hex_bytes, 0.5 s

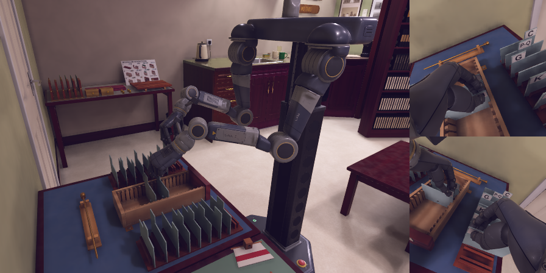R -131 460 994, 13 94 -32, -86 -6 -50, 0, tips 15 40 124, 24 53 126, 6 54 125, -10 41 57, -21 40 52. L -169 503 830, -22 94 28, 86 5 51, 0, tips 15 -40 124, 24 -53 126, 6 -54 125, -10 -43 56, -22 -42 51. Base. Camera 600, 0 39 92, 100 -1 0

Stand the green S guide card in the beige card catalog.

82380F7B7800800800FEE8008008008008008008008008007FE81B7F57F88167EB7F980280F800800800FFF7E585A82880A7CE80D8067DA81B800800800800800800800800800
